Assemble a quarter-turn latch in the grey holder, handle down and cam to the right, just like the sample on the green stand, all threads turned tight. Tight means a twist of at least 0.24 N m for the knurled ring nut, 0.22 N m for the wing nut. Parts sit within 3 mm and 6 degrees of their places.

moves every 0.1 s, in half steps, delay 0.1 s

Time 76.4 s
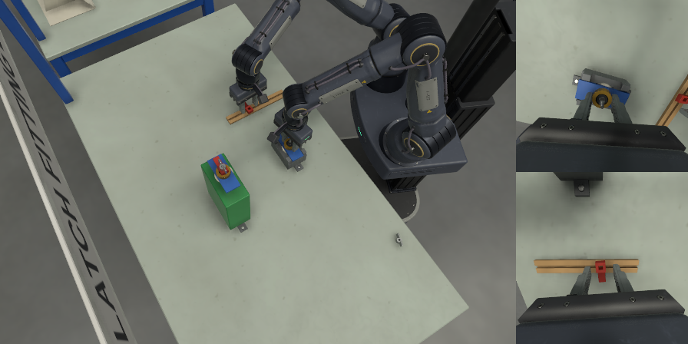C566 R496783433500600500419500441040e541705495 L528776395500600500442500581035e592672404

L502498499501626502500
L502498499500626500500e495498455
L503498501500622500500
L503498501500624500500
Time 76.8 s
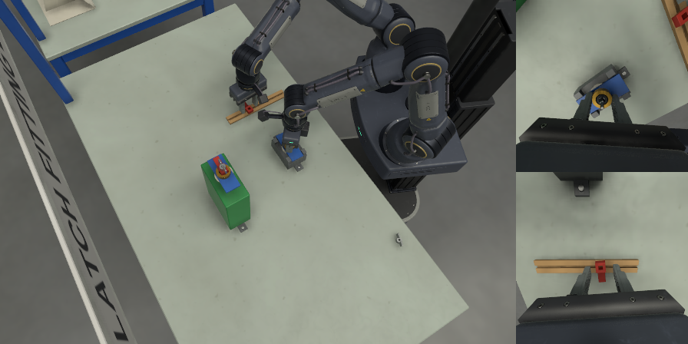C566 R496783433500600500419500441040e541705495 L528776395500600500527500596035e592671393

L503498501500626500500
L503498501500624500500
L503498501500626500500e494504467
L503498501500626500500
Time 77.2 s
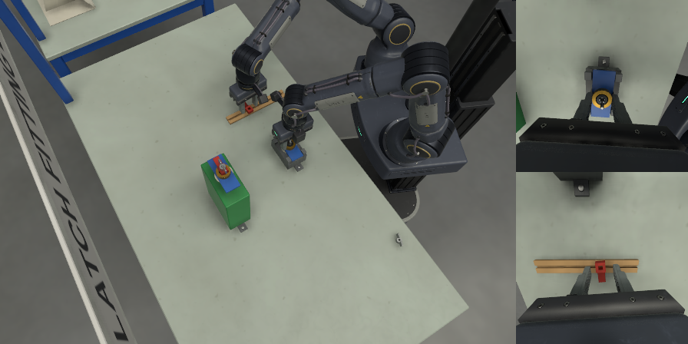C566 R496783433500600500419500441040e541705495 L528776395500600500592500540035e591672384

L503498501500626500500
L504498500500624500500
L504498500500626500500
L504498500500626500500e495508476
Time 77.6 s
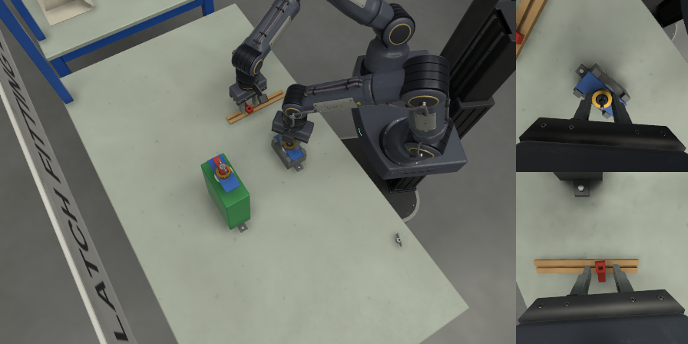C566 R496783433500600500419500441040e541705495 L528776395500600500588500452035e591673378

L503498501500616500510
L502498499500574500500
L502498499500530500500
hold
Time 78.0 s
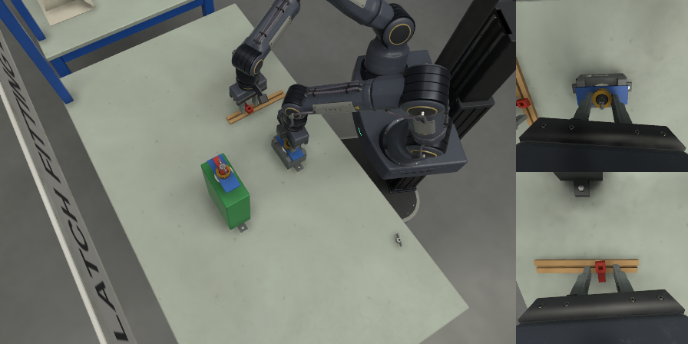C566 R496783433500600500419500441040e541705495 L528777395500600500539500408035e590674373

hold
hold
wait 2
L503498501500452500500
L503498501500402500500
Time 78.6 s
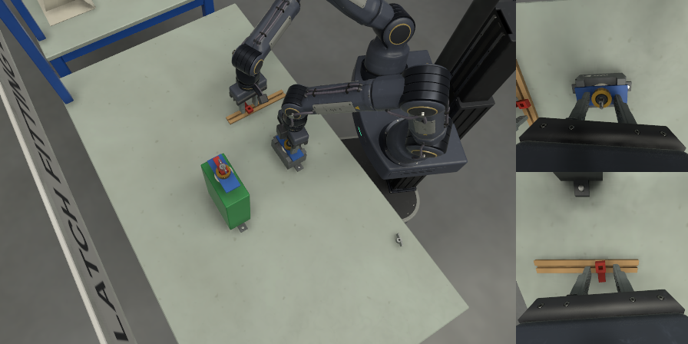C566 R496783433500600500419500441040e541705495 L528776395500600500539500408045e590674373

L503498501500380500500
L503500501500378500500e499494534
L501500502500378500500
L501498502500376500500
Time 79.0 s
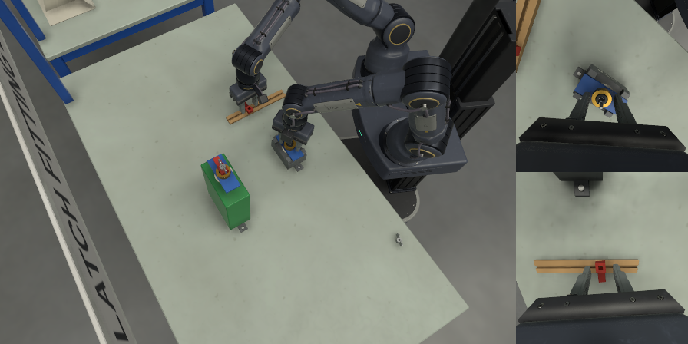C566 R496783433500600500419500441040e541705495 L528776395500600500592500461045e591673378

L503498501502378499500
L503498501502376499500
L503500501499380498500e499498543
L500498500499378498500
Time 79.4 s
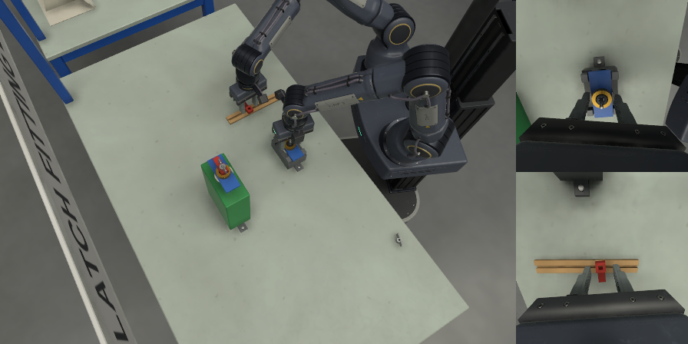C566 R496783433500600500419500441040e541705495 L529776395500600501589500547045e592671384

L501498502500376500500
L503498501500378500500
L504500500500378500500e498502550
L502500499500378500500
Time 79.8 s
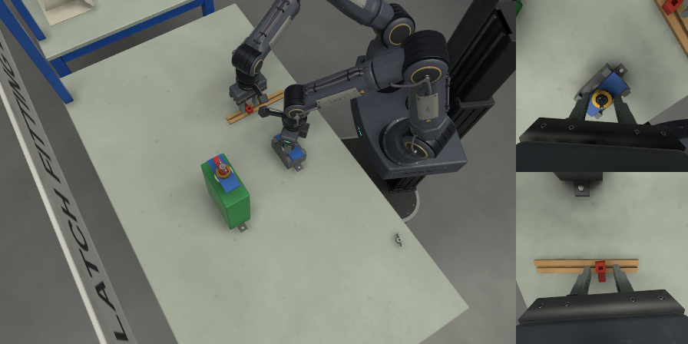C566 R496783433500600500419500441040e541705495 L528776395500600500509500600045e592671395

L503500501500380500500
L502500499500376500500
L503498501500380500500
L501498502502378499500e493518562
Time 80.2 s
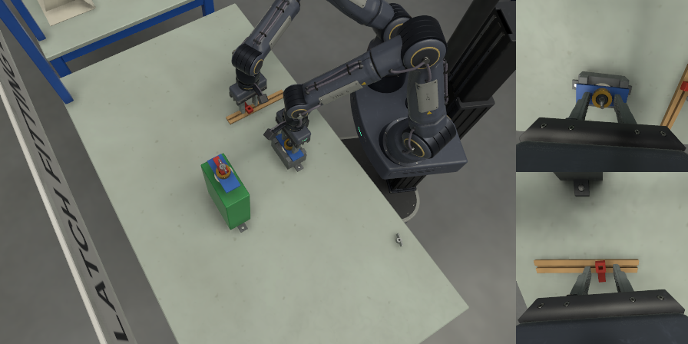C566 R496783433500600500419500441040e541705495 L528776395500600500437500578045e592672403

L501498502502378499500
L502500499500378500500
L502500499499378498500
L503500501499386498481
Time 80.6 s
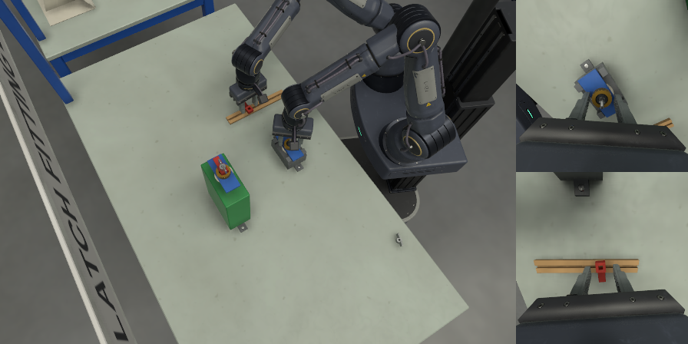C566 R496783433500600500419500441040e541705495 L528776395500600500400500501045e592676416

L500498500500424500500
hold
hold
L504500500
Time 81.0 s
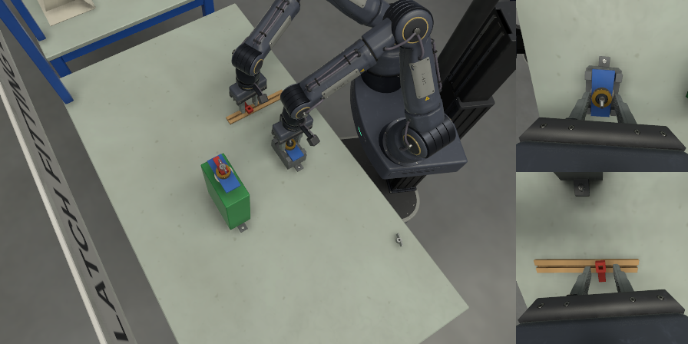C566 R496783433500600500419500441040e541705495 L528776395500600500414500449039e591679423

hold
hold
L502500499500500500500
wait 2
L502500499500546500500
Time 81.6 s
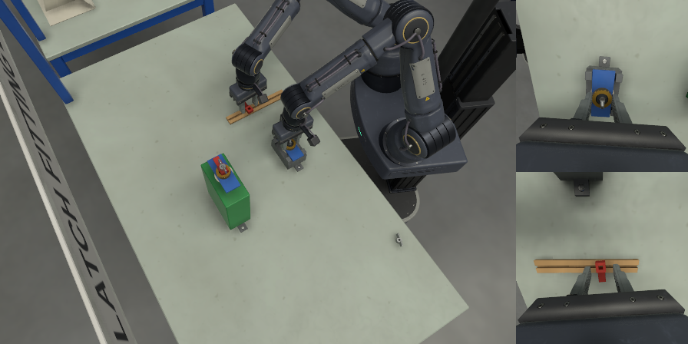C566 R496783433500600500419500441040e541705495 L528776395500600500414500449035e591679423

L504500498500590500500e503482461
L504500498500612500500
L502500499500616500500
L502500499500616500500
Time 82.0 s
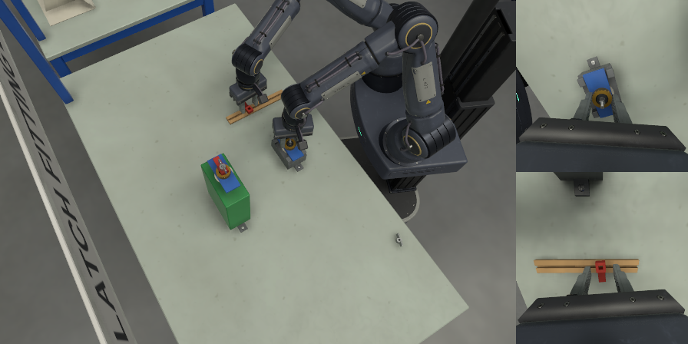C566 R496783433500600500419500441040e541705495 L528776395500600500400500496035e592676417

L502500499501614502500
L502500499501614502500
L502500499500616500500e498492452
L502500499500614500500
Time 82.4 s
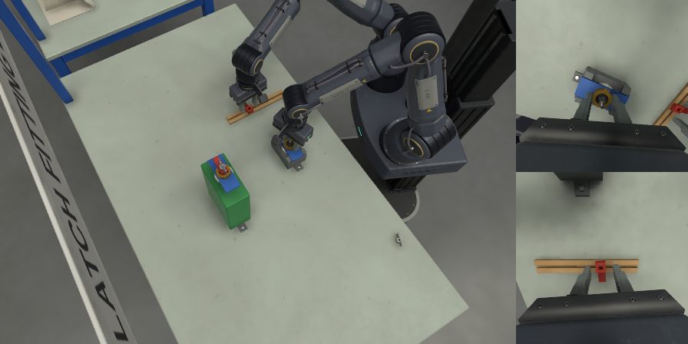C566 R496783433500600500419500441040e541705495 L528776395500600500430500571035e592672404

L502500499500612500500
L502500499501616502500
L502500499501614502500
L502500499500612500500e496500466
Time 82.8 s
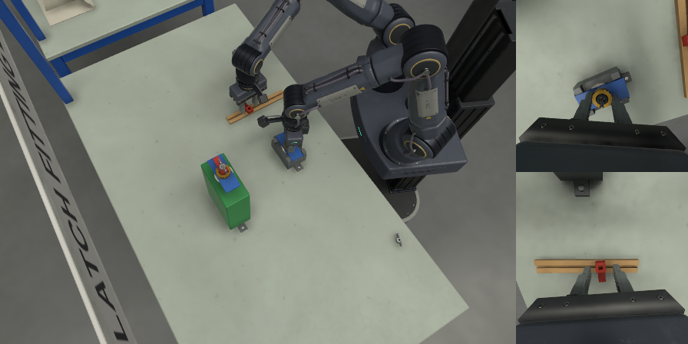C566 R496783433500600500419500441040e541705495 L528776395500600500505500600035e592671394

L502500499500614500500
L503500501500616500500
L503498501501612502500
L503498501501588502500
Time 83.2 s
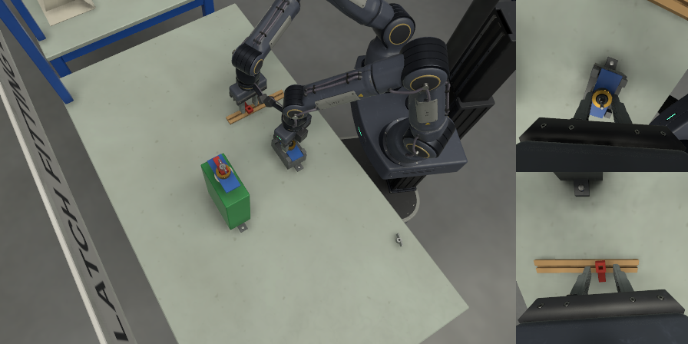C566 R496783433500600500419500441040e541705495 L528777395500600500576500564035e591672386

L503498501500568500500
L503498501500554500500
L503498501500554500500
L503498501500554500500
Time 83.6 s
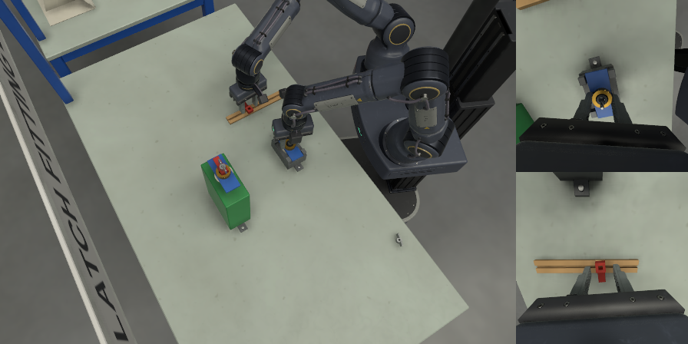C566 R496783433500600500419500441040e541705495 L528777395500600500599500516035e591672381

L503498501500554500500
L503498501500552500500e496502493
L503498501500552500500
L503498501500542500500
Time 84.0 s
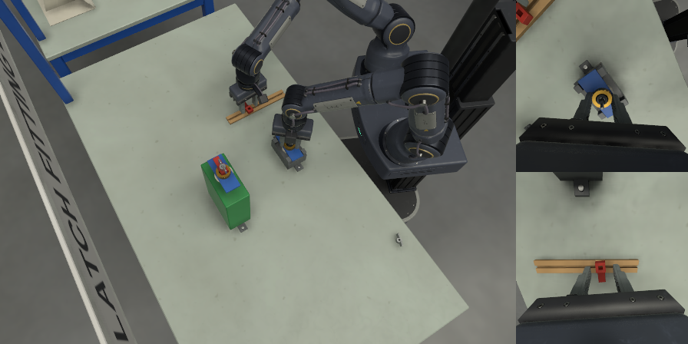C566 R496783433500600500419500441040e541705495 L528777395500600500598500479035e591672379

L502498499500482500500
hold
hold
hold
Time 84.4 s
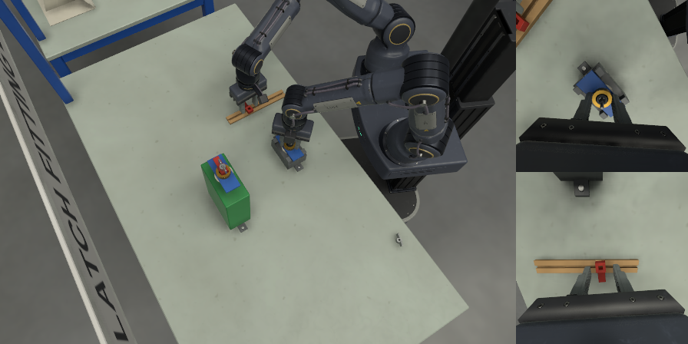C566 R496783433500600500419500441040e541705495 L528777395500600500597500477035e591672379

hold
R503510501 L503498501500498500510
R505522502 L503498501500498500508
R506526504
R505518502
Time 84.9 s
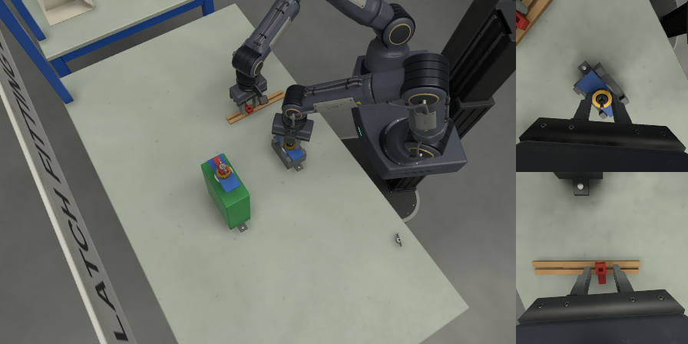C566 R496785433500600500419500441040e540706495 L528777395500600500597500477035e591672379

R503510501
hold
hold
R503498501500500500469
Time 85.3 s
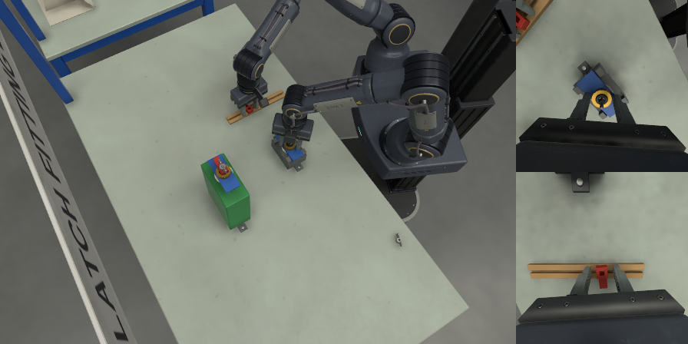C566 R497788433500600500419500441040e540707495 L528776395500600500597500478043e591672379

hold
hold
hold
hold
hold
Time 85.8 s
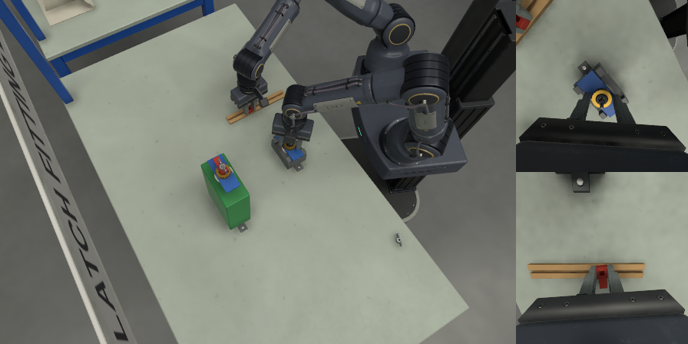C566 R497788433500600500419500441020e540707495 L528776395500600500597500478043e591672379

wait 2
R501484502 L503486501
R504468498 L502470499500500500515
R518444482500502500500 L505448497500496500500
R534430461 L515438490500490500500
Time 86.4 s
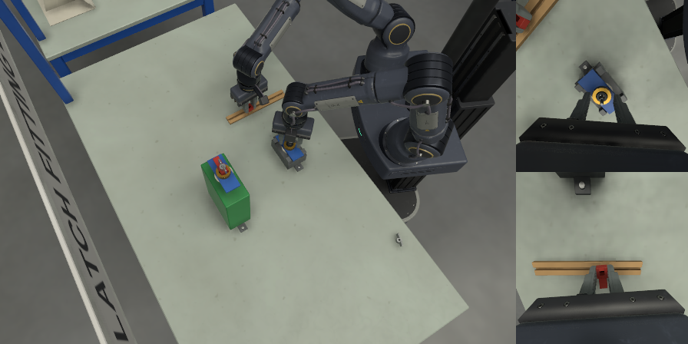C566 R497784433500600500419500441019e540706495 L528773395500600500598500478043e592672378

R553432440500504500500 L540450469500474500500
R568440421500504500500 L564468445500456500500
R575454413500504500500 L580492428500442500500
R577458409500504500500e515488441 L590506421500436500500
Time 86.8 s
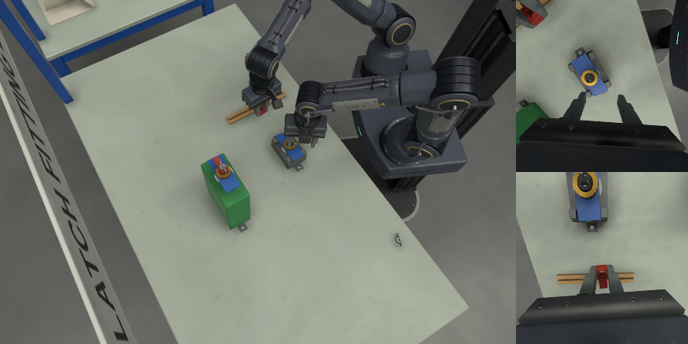C566 R508771419500600500418500443019e545699489 L538764387500600500600500501058e604669373

R575464413500504500500e512494440 L592514420500434500500
R571470419500504500500 L593514422499434498500
R561484429500504500500 L593516422499434498500
R548500444 L593518422499434498500
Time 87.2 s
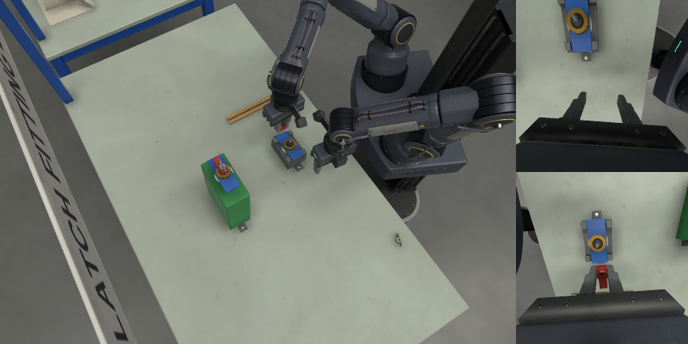C566 R523764401500600500416500446019e548697476 L556767370500600501588500547058e622669364

R530512467 L594518419498434501500
R516516487 L594516419497434499500
L593514422499434498500
R501504502 L594516421499432498500
